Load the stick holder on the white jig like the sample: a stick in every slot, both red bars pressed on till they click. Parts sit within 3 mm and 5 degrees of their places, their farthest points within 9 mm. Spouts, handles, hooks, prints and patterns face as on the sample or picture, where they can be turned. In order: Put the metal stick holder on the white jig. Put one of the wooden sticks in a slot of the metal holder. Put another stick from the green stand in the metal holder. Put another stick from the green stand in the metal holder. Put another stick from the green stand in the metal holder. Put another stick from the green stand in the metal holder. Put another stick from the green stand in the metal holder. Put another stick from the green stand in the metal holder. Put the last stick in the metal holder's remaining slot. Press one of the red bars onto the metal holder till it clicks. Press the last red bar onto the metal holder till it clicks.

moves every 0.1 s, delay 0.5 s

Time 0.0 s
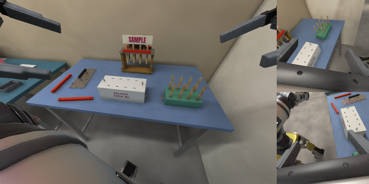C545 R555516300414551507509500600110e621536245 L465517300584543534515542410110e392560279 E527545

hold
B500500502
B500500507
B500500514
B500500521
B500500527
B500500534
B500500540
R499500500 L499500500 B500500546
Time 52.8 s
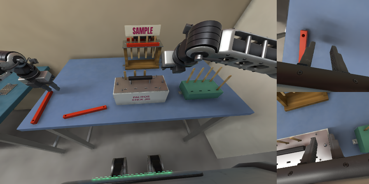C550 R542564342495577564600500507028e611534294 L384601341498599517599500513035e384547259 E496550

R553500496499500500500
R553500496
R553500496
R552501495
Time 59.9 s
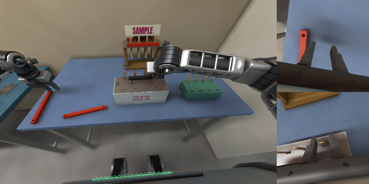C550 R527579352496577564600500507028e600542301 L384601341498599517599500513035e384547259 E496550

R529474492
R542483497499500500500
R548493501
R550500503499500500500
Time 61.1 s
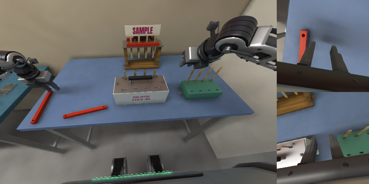C550 R563563349495578563600500507028e625533278 L384601341498599517599500513035e384547259 E496550

R498522508
R499513504
R500505502
hold
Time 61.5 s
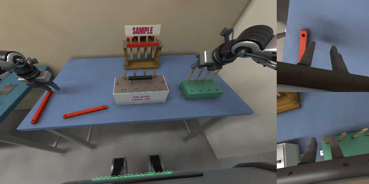C550 R579571353495578562600501507028e631533266 L384601341498599517599500513035e384547259 E496550

hold
R500500500500500499472
hold
R500500500500500500500
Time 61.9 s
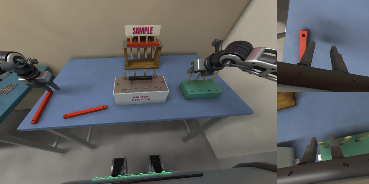C550 R579580356495578562600501507028e630535268 L384601341498599517599500513035e384547259 E496550

hold
R500498500
R500492500
R500483500
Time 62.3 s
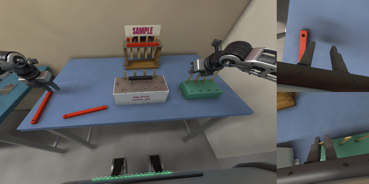C550 R579580356496578562600500507011e629535268 L384601341498599517599500513035e384547259 E496550

R500470500
R499459499
R496452498
R490450495
R477459488
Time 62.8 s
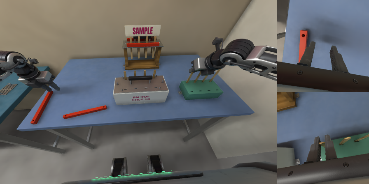C550 R579577356496578562600500507011e629535268 L384601341498599517599500513035e384547259 E496550

R465472481501500500500e491490517 Le500500501
R457486477e489492520
R453495475e485494525
R451500476
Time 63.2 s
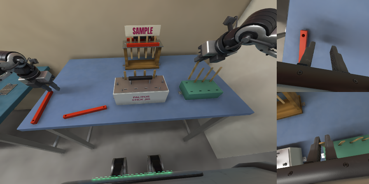C550 R578559355496578562600500507011e629531269 L384601341498599517599500513035e384547259 E496550

R451500478
R450501481501500500500
R448500484
R447500487
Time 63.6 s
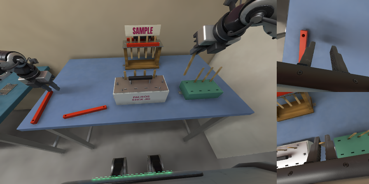C550 R562548347496578563600500507011e625527277 L384601341498599517599500513035e384547259 E496550

R446500490e451484532
R446500494e451476525
R446500495e450477520
R446500495e448479515
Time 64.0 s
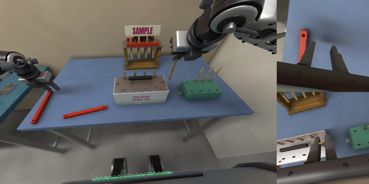C550 R540548337496577564600500507011e614526292 L384601341498599517599500513035e384547259 E496550

R447501496e448485511
R451505497
R459510497
R475514498
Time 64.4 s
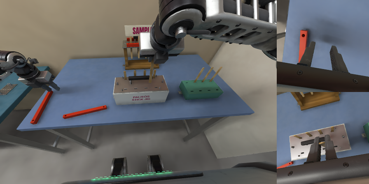C550 R516548333496577564600499507011e592519306 L384601341498599517599500513035e384547259 E496550

R490515499
R498510500
hold
R500500500
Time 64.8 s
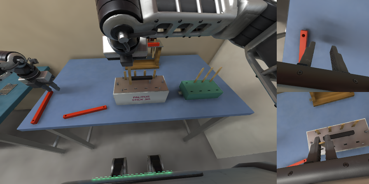C550 R494550332496577564600499507011e569513311 L384601341498599517599500513035e384547259 E496550

hold
hold
R501503500
R501507500
